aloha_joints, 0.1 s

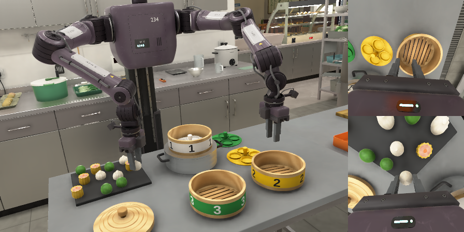R joints 84 40 -122 99 -55 -10 102, 425 -195 76, 0 0 -100, -70 71 0, 36. L joints 88 25 -121 50 -63 19 25, 618 277 144, 0 0 -100, 100 -10 0, 33. Torso joints 879. Base. Camera 1375 -390 584, -88 34 -33, 38 92 -8
[1.543, 0.432, -2.118, 0.878, -1.099, 0.325, 0.437, 0.30, 1.467, 0.694, -2.124, 1.723, -0.962, -0.170, 1.787, 0.33, 0.879, 0.000, 0.000, 0.000]

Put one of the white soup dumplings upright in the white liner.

[1.542, 0.430, -2.118, 0.875, -1.099, 0.327, 0.437, 0.30, 1.508, 0.694, -2.130, 1.753, -0.985, -0.151, 1.816, 0.33, 0.879, 0.000, 0.000, 0.000]
